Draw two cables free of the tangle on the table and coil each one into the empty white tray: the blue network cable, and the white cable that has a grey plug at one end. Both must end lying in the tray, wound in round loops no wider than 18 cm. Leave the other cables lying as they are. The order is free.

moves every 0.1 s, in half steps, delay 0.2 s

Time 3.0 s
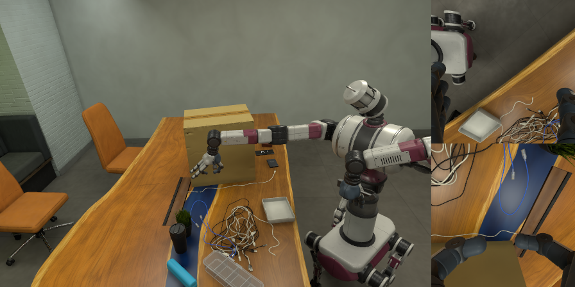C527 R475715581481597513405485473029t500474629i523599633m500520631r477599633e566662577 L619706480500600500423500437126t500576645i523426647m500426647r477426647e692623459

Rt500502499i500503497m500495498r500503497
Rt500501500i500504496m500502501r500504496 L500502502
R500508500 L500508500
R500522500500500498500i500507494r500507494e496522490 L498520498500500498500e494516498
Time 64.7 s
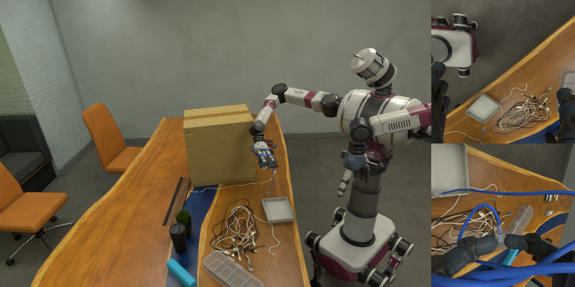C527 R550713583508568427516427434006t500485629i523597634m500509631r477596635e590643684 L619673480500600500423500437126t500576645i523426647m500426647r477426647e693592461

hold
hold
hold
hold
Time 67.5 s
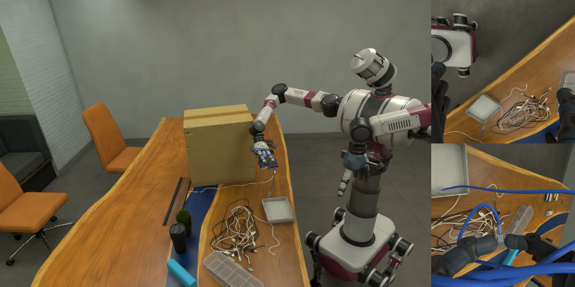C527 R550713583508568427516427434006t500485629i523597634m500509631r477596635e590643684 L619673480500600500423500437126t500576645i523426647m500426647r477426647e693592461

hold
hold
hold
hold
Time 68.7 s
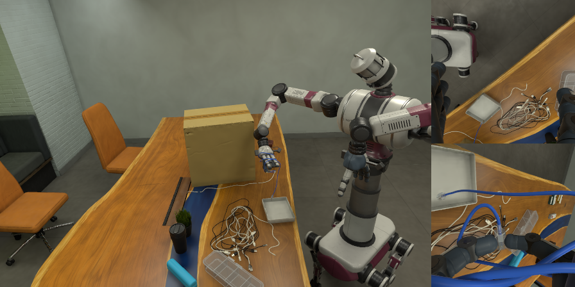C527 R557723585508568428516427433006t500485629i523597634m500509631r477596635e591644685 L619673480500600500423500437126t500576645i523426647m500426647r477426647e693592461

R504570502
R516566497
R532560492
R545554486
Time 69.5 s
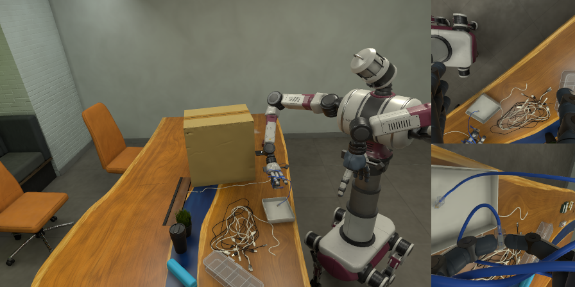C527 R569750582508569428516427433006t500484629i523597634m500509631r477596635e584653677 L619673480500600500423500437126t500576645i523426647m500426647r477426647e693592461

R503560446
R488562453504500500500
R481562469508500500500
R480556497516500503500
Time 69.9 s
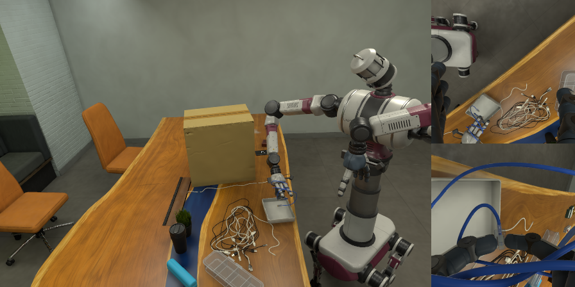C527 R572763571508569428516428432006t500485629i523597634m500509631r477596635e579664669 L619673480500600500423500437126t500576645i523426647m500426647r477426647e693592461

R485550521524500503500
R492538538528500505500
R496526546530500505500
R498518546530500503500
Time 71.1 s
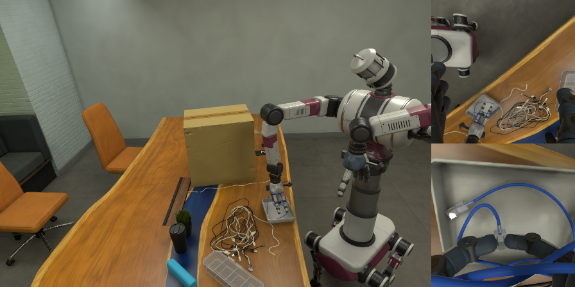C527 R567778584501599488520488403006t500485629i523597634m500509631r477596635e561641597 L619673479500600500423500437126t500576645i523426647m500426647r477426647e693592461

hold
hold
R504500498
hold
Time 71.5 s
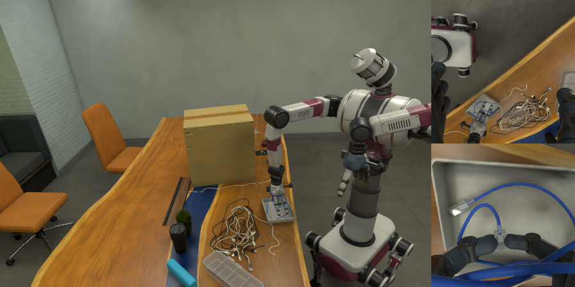C527 R567778584501600495519495402006t500485629i523597634m500509631r477596635e566641584 L619673480500600500423500437126t500576645i523426647m500426647r477426647e693592461

hold
hold
R500498500i500501499m500494497r500502498
R500496500t500500499i500502498m500500498r500504497
R500496500t500495499i500504497m500508499
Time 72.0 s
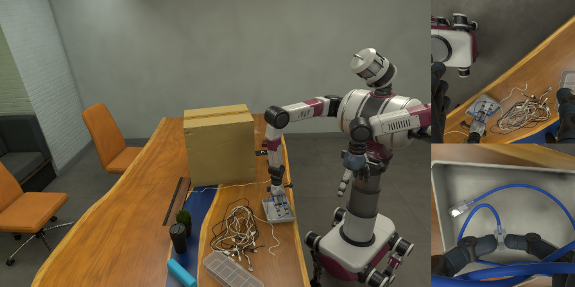C527 R568778584501600495520495402007t500485629i523597634m500509631r477596635e566641584 L619673480500600500423500437126t500576645i523426647m500426647r477426647e693592461

Rt500493500m500511499
Rt500492500m500511500r500505496
Rt500495500i500506495r500504496
Rm500503500r500504496
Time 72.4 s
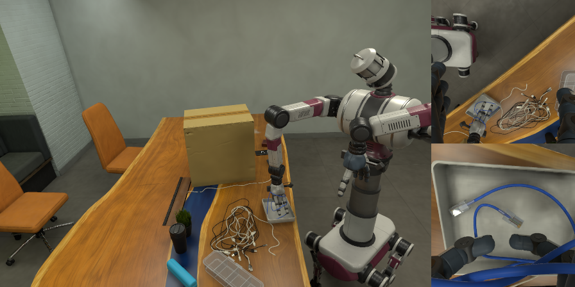C527 R568778584501600495520495402018t500481629i523598633m500516630r477598633e566640584 L619673480500600500423500437126t500576645i523426647m500426647r477426647e693592461

Rt500501501i500501499m500500501r500501499
Rt500514508i500488509m500502510r500488509
Rt500533511i500449526m500495519r500450525
Rt500548506i500428526m500490522r500428526
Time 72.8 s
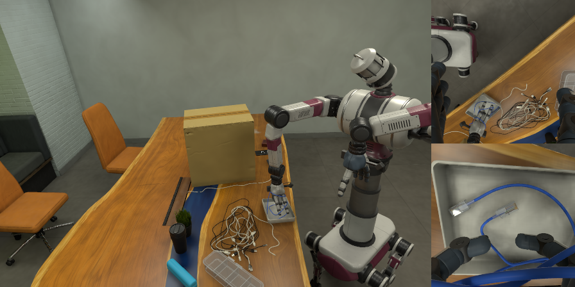C527 R568778584501600495520495402025t500478629i523601630m500521631r477601630e566640584 L619673480500600500423500437126t500576645i523426647m500426647r477426647e693592461

Rt500552495i500421516m500487515r500421516
Rt500541488
Rt500526487
Rt500522485i500487498m500482498r500487498
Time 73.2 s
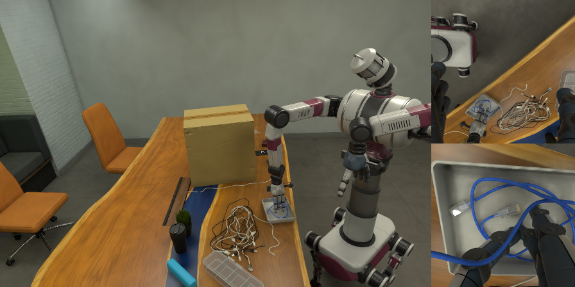C527 R568778584501600495520495402000t500516644i523530658m500525657r477530658e566640584 L619673480500600500423500437126t500576645i523426647m500426647r477426647e693592461

Rt500517488m500480498
Rt500515488m500480499
Rt500513489m500480499
Rt500512489m500481499
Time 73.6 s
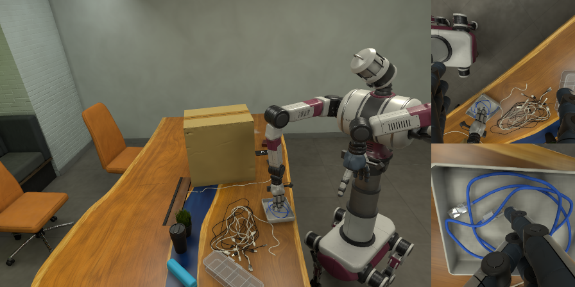C527 R568778584501600495520495402000t500522642i523510656m500533658r477510655e566640584 L619673480500600500423500437126t500576645i523426647m500426647r477426647e693592461

R500494500t500515487
R500480500t500517484e507478488
R500462500t500517484
R500444500m500489500
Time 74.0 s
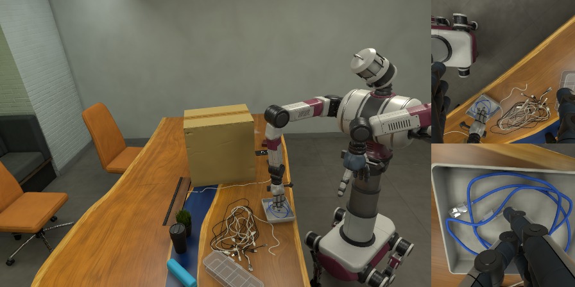C527 R568777584501600495520495402000t500518644i523510655m500531658r477510655e566639584 L619673480500600500423500437126t500576645i523426647m500426647r477426647e693592461

R500430500t500516485m500485499
R500424502t500519481m500490500
R500428500t500516484
R500442498t500516484m500491500
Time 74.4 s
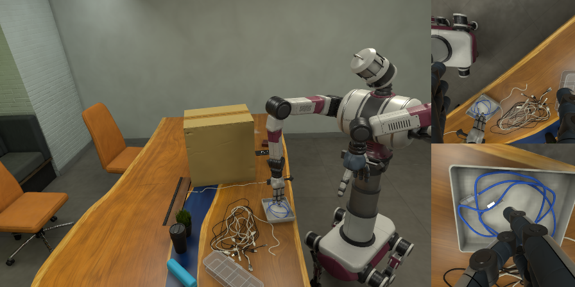C527 R568764584501600495520495402000t500518643i523509655m500530658r477510655e567628584 L619673480500600500423500437126t500576645i523426647m500426647r477426647e693592461

R500460500t500514485m500487499
R500480500t500514485m500488499
Rm500489499
Rt500512487m500489499
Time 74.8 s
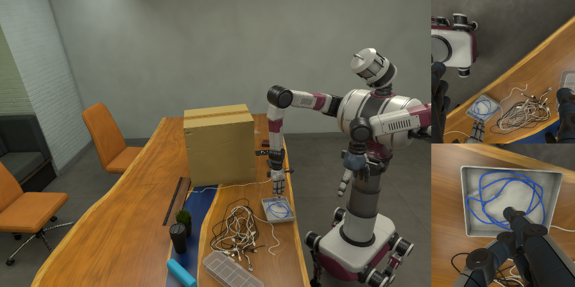C527 R568753584501600495520495402000t500519640i523509655m500530658r477510655e570615587 L619673480500600500423500437126t500576645i523426647m500426647r477426647e693592461

Rt500514487m500491500
Rt500510490i500502500m500495500r500501500
Rt500494501i500516502m500506500r500513502
Rt500464513i500554497m500523497r500554497
Rt500428514i500579483m500539491r500579483
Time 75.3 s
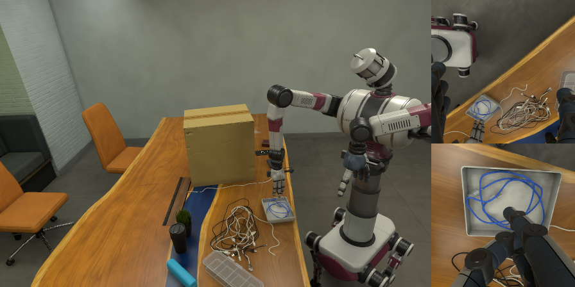C527 R568752584501600495520495402000t500520638i523509655m500532658r477510655e570615587 L619673480500600500423500437126t500576645i523426647m500426647r477426647e693592461

Rt500408505i500574475m500541488r500575475
Rt500426496
Rt500453490m500514494
Rt500480492i500511492m500505498r500511492
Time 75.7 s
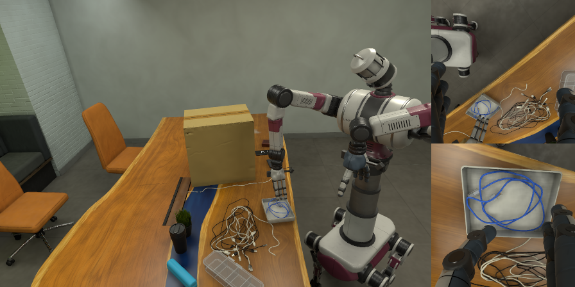C527 R568753584501600495520495402078t500467654i523578647m500563652r477576647e570615587 L619673480500600500423500437126t500576645i523426647m500426647r477426647e693592461

Rt500493496i500507495m500501500r500507494
R500502496m500499501
R503506478494502500500i500504497
R508510456486504497500t500500499i500505496m500498500
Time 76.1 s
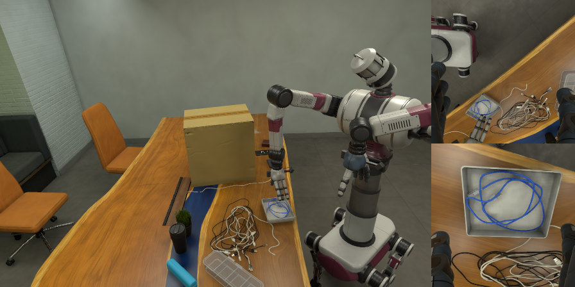C527 R568753584501600495520495402126t500423645i523596635m500578647r477600631e570615587 L619673480500600500423500437126t500576645i523426647m500426647r477426647e693592461

R511516432478506495500t500501500m500498500
R514520419474506495500
R514520411472506497500m500500499
R516520409472506497500
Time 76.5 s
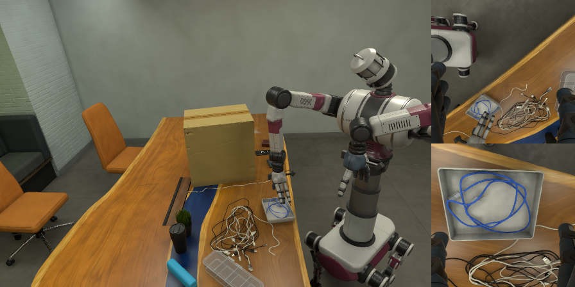C527 R569755574502599486517486402126t500423644i523601630m500574648r477602629e568618589 L619673480500600500423500437126t500576645i523426647m500426647r477426647e693592461

R516522409470506497500t500501501
R514524417472506495500
R511528430478506495500
R508534448484504497500
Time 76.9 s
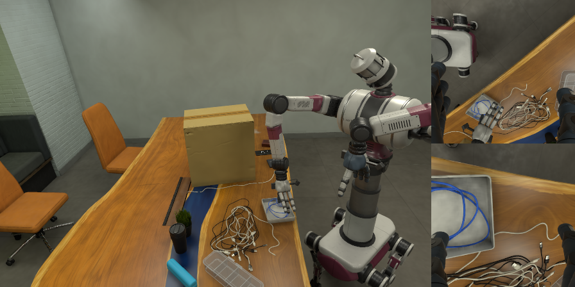C527 R572759555503594466512466407126t500424644i523603629m500574647r477603629e565627591 L619673479500600500423500437126t500576645i523426647m500426647r477426647e693592461

R505540472490502500500
R500544490
R498540498
R496532500
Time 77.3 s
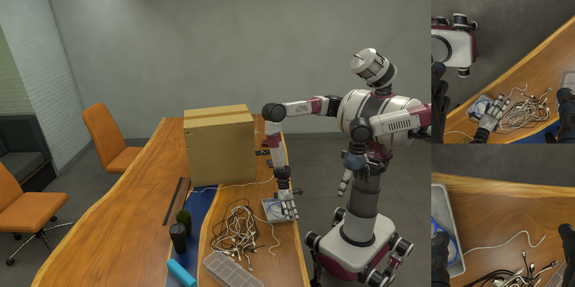C527 R574766543504589456508455411126t500424645i523603629m500574647r477603629e563638591 L619673479500600500423500437126t500576645i523426647m500426647r477426647e693592461

R498524500
R500516500
R500508500
hold
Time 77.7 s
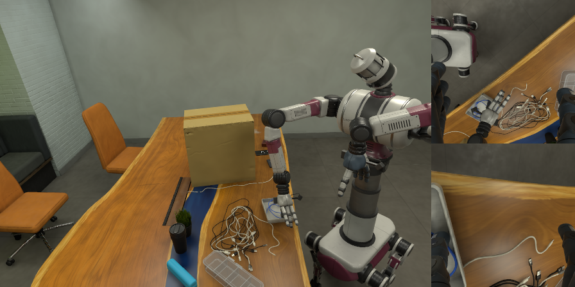C527 R573773543504589455508455411126t500425645i523603629m500574647r477603629e563646592 L619673480500600500423500437126t500576645i523426647m500426647r477426647e693592461

hold
hold
hold
hold
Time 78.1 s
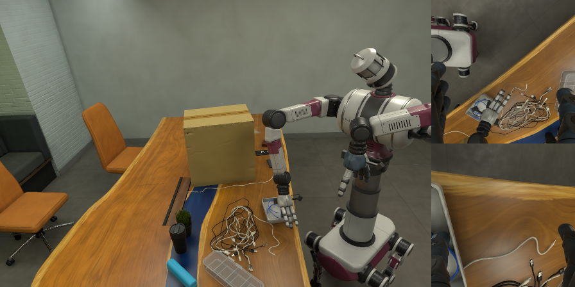C527 R573774542504590456508456411126t500424645i523603629m500574647r477603629e563646590 L619673480500600500423500437126t500576645i523426647m500426647r477426647e693592461

R498502500t500499499
R498500502
R490500502
R484500503
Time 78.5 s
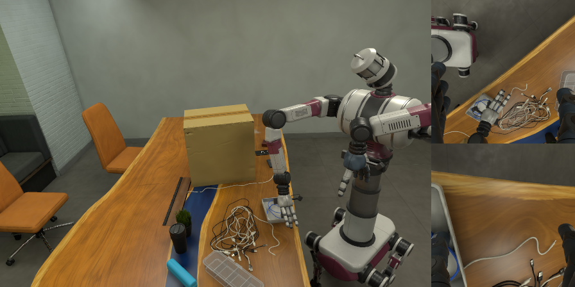C527 R573774543504590456508456411126t500425645i523603629m500574647r477603629e563645590 L619673480500600500423500437126t500576645i523426647m500426647r477426647e693592461

R478500505
R474500505
R472500505
R474500507
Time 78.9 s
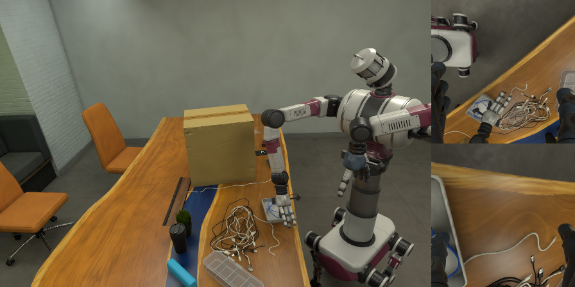C527 R570774543504589455508455411126t500424645i523603629m500574647r477603629e562646594 L619673480500600500423500437126t500576645i523426647m500426647r477426647e693592461

R478500507
R484500505
R492500502t500500501
R496502500
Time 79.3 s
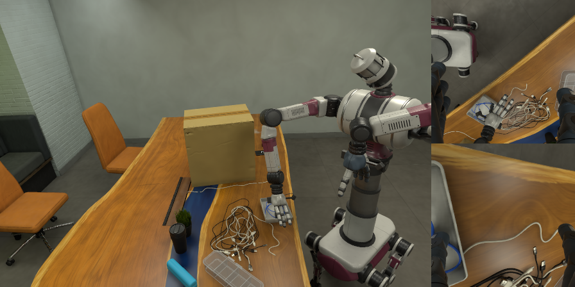C527 R565773545504589455508455411126t500424645i523603629m500574647r477603629e561648600 L619673480500600500423500437126t500576645i523426647m500426647r477426647e693592461

hold
hold
R504500504
R508502510t500500499
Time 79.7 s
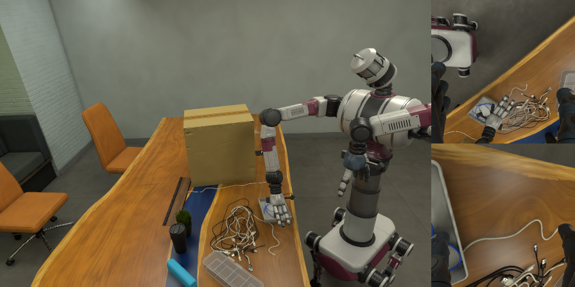C527 R564773545504589455508455411126t500424645i523603629m500574647r477603629e560648602 L619673480500600500423500437126t500576645i523426647m500426647r477426647e693592461

R513502517
R517500519
R515502517t500497498
R511502513
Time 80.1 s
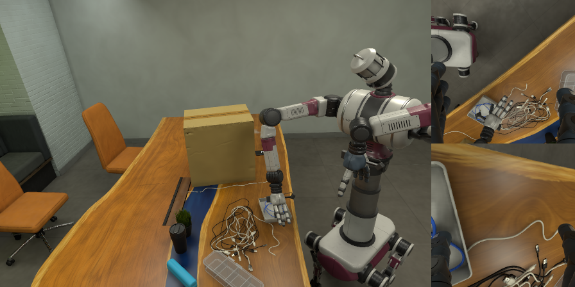C527 R565773547504589455508455411126t500426646i523603629m500574647r477603629e560647602 L619673480500600500423500437126t500576645i523426647m500426647r477426647e693592461

Rt500497499
hold
hold
R500500502
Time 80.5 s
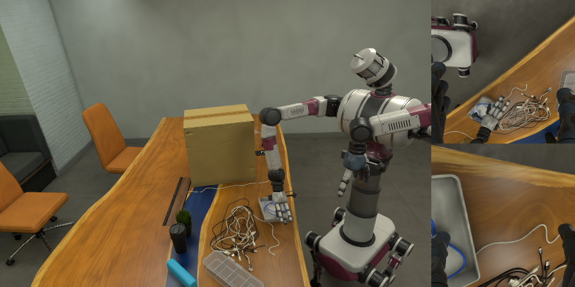C527 R567773549504589455508455411126t500425645i523603629m500574647r477603629e560646602 L619673480500600500423500437126t500576645i523426647m500426647r477426647e693592461

hold
R502502504
R504502508
R507500514
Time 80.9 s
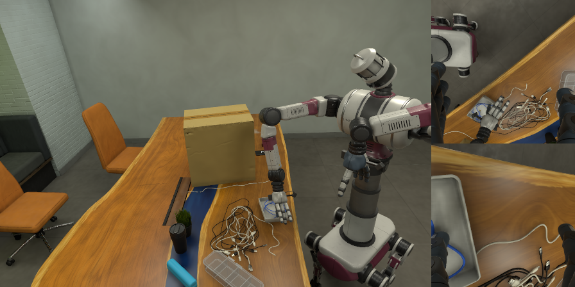C527 R567773550504589455508455411126t500424645i523603629m500574647r477603629e560646602 L619673480500600500423500437126t500576645i523426647m500426647r477426647e693592461

R509500520
R507500518
R505500514
R504500508
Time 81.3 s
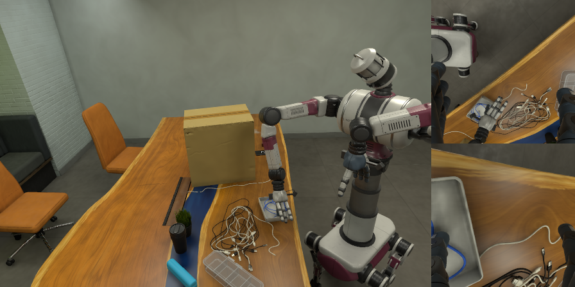C527 R569773552504589455508455411126t500424645i523603629m500574647r477603629e560646603 L619673480500600500423500437126t500576645i523426647m500426647r477426647e693592461

hold
hold
Rt500501500
hold
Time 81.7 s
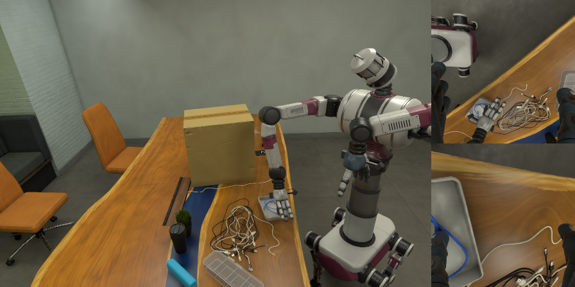C527 R569773554504589455508455411126t500423645i523603629m500574647r477603629e560646604 L619673480500600500423500437126t500576645i523426647m500426647r477426647e693592461

hold
R500490500
R500478502
R498458500
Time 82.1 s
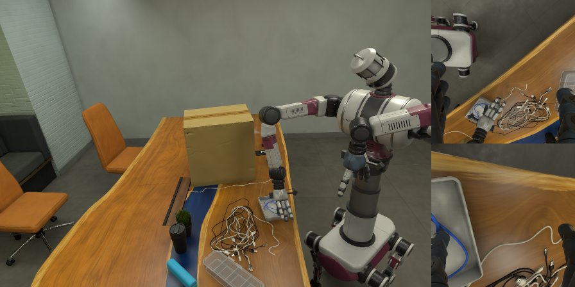C527 R569773554504589455508455411126t500425645i523603629m500574647r477603629e560646604 L619673480500600500423500437126t500576645i523426647m500426647r477426647e693592461

R498442498t500504500m500496500
R492426498508496500500t500513500m500488500
R488414495516492503500
R482400491522490503500t500511500m500490499
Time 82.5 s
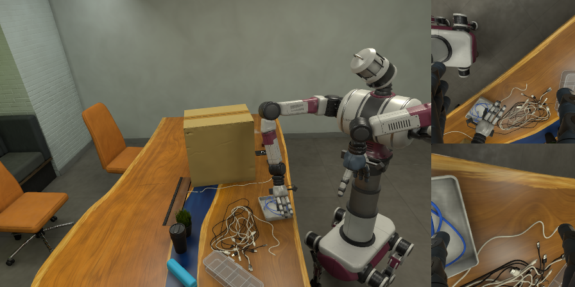C527 R569765554504589455508455411126t500425645i523603629m500574647r477603629e560638605 L619673480500600500423500437126t500576645i523426647m500426647r477426647e693592461

R480396491524488503500t500508500m500490500
R482412493520490503500t500506500m500489500
R486434495516494501500t500506500m500488500
R492464498510496500500t500506500m500489500
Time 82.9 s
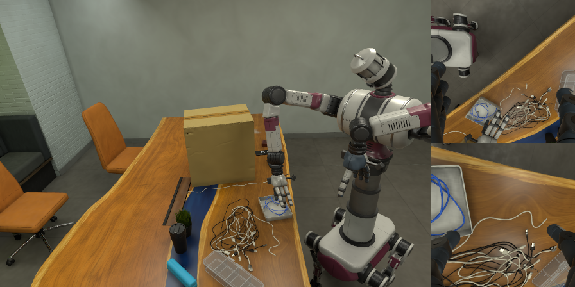C527 R566745553505595468515467407103t500439645i523603629m500560647r477603629e566615600 L619673479500600500423500437126t500576645i523426647m500426647r477426647e693592461

Rt500507500m500489496
Rt500508499m500488491
Rt500508499m500488486
Rt500509498m500488487
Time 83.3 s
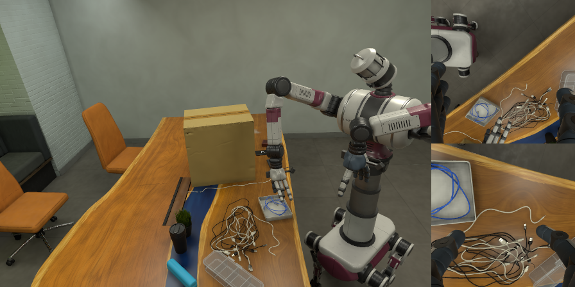C527 R564736553505597475519475405086t500444645i523603629m500548647r477603629e570607599 L619673480500600500423500437126t500576645i523426647m500426647r477426647e693592461

Rt500509495m500489492
Rt500509492m500489496
Rt500509489m500491499
Rt500512488m500489500
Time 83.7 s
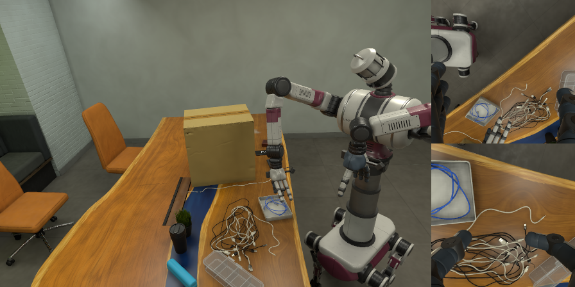C527 R564736553505597475519475405058t500454644i523603629m500530632r477603629e570607599 L619673480500600500423500437126t500576645i523426647m500426647r477426647e693592461

Rt500510491m500495500
R500500500500498500500t500509495m500495500
R498500500500494502500t500507498m500497499
R494502502500490504500t500506500m500497500
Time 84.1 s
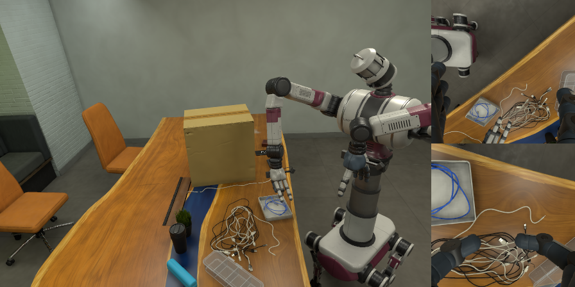C527 R564736553505597475519475405034t500468631i523603629m500519631r477603629e570607599 L619673480500600500423500437126t500576645i523426647m500426647r477426647e693592461

R490502504502484508500t500508501m500498500
R488504505504478510500t500506500
R484504505503472512500t500505500e500502498
R482506507503466514500t500504500
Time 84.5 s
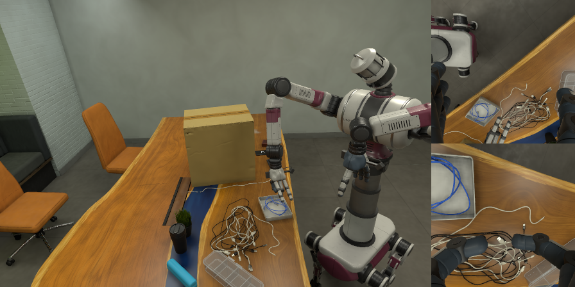C527 R563736553504597476527476407024t500475629i523603629m500516631r477603629e570607598 L619673480500600500423500437126t500576645i523426647m500426647r477426647e693592461

R478506509505460516500t500502500
R473506511507456518500t500501499i500499501m500496498r500499501
R470506509507450520500t500503500i500499500m500500499r500500501e500504492
R466506508509444522500t500503498i500499501m500496498r500499501e500504492
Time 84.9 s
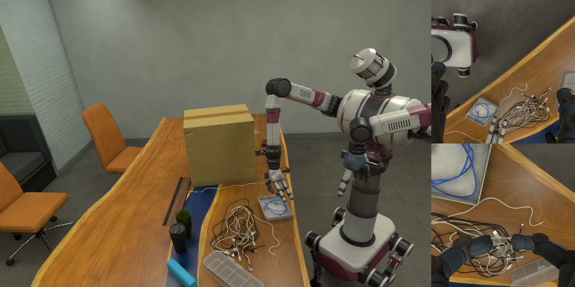C527 R559737555499598479551482416018t500480629i523603629m500516631r477603629e570607597 L619673480500600500423500437126t500576645i523426647m500426647r477426647e693592461

R461506510511440523500t500502500i500501499m500502501r500501500
R458504508513434525500i500501499
R456502506515430527500e507500476
R452500504517426529500i500501499r500501499e505504478
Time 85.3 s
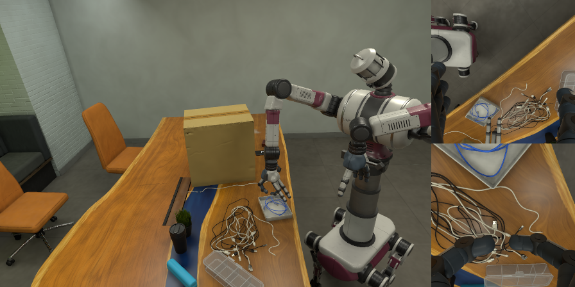C527 R552739557493598483579495438014t500482629i523602630m500514629r477602630e570609596 L619673480500600500423500437126t500576645i523426647m500426647r477426647e693592461

R448498504519422531500i500504497e505504480
R446496501521418531500e507504478
R442494495525414531500i500502498e507504476
R442492491526410533500e503508482
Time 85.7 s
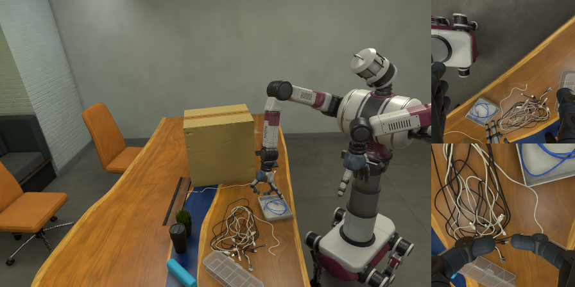C527 R541739559479597488598521496016t500482629i523601631m500516631r477603629e570609592 L619673480500600500423500437126t500576645i523426647m500426647r477426647e693592461

R441488487528408533500e503506486
R443486483532406536500e503508486
R445484477534404536500e503508484
R449482472536402538500e503508484
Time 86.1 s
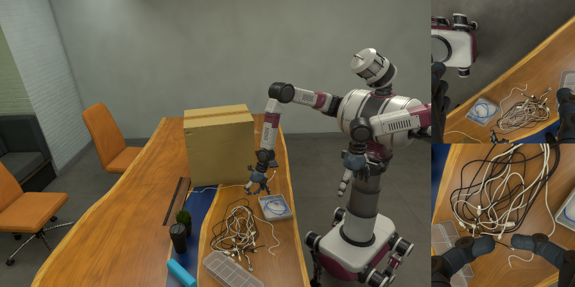C527 R530738558466593488577535553016t500482629i523603629m500516631r477603629e572610587 L619673479500600500423500437126t500576645i523426647m500426647r477426647e693592461

R451482468538402538500
R456482464540400540500
R462482460544400540500e507508482
R470482457546400540500e509508476
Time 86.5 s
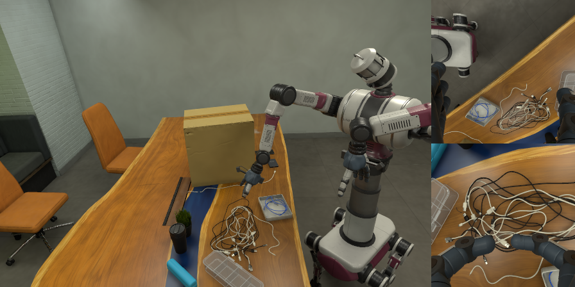C527 R518734553453586483511526596016t500482629i523603629m500516631r477603629e573612583 L619673479500600500423500437126t500576645i523426647m500426647r477426647e693592461

R476482455546400540500e509508478
R484484453546400540500e507508480
R490488455546400542500e507508482
R496492456546400542500e507510482
